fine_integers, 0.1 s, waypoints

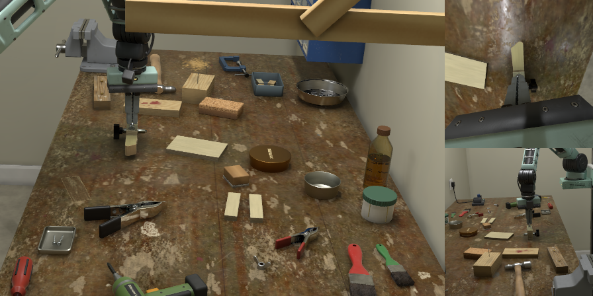R 524 349 977, 0 0 -100, -98 -19 0, 2. Camera 622 -1276 1651, 7 91 -41, 100 -5 6
52395,34936,97703,-24201,19968,7,181

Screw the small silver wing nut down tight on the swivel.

52351,35001,97213,-11501,29208,-29,0
